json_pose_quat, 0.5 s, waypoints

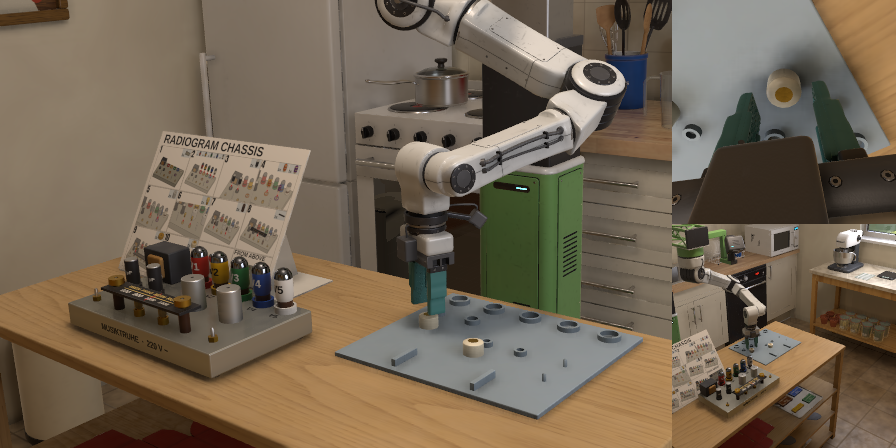R 573 197 52, 0 0 -100, -43 -90 0, 47. Base. Camera 1754 1078 608, -71 -65 -27, -66 75 -5
{"arm": {"position": [0.573, 0.197, 0.052], "rotation": [0.001, 0.975, -0.222, 0.001], "gripper": 0.047}, "base": [0.000, 0.000, 0.000]}

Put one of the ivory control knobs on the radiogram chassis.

{"arm": {"position": [0.572, 0.199, 0.023], "rotation": [0.000, 0.975, -0.222, 0.001], "gripper": 0.024}}
